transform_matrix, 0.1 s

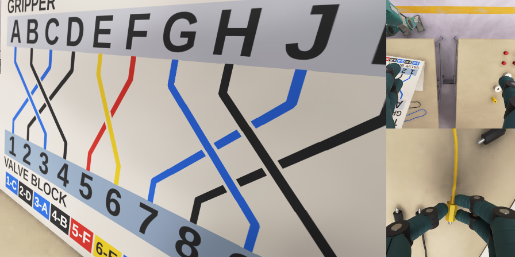R 462 -128 49, 0 3 -100, -100 6 0, 7, tips 0 -12 143, 12 13 145, -12 13 145. L 266 449 370, -1 1 -100, 30 95 1, 126, tips 0 75 145, 12 -74 147, -12 -74 147. Base. Head 0 36. Camera 196 0 202, 81 0 -58, 0 -100 0
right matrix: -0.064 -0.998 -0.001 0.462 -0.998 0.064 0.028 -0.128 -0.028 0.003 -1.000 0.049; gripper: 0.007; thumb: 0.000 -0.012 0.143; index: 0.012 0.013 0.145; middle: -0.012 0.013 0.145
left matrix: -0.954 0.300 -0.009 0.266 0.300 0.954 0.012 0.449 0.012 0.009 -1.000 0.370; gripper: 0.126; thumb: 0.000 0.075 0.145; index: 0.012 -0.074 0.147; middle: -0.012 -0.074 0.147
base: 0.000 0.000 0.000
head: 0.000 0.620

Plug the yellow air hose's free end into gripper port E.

right matrix: -0.264 -0.964 0.013 0.456 -0.964 0.264 0.027 -0.163 -0.029 -0.006 -1.000 0.086; gripper: 0.000; thumb: 0.000 -0.004 0.140; index: 0.012 0.006 0.143; middle: -0.012 0.006 0.143
left matrix: -0.954 0.300 -0.009 0.266 0.300 0.954 0.012 0.449 0.013 0.009 -1.000 0.370
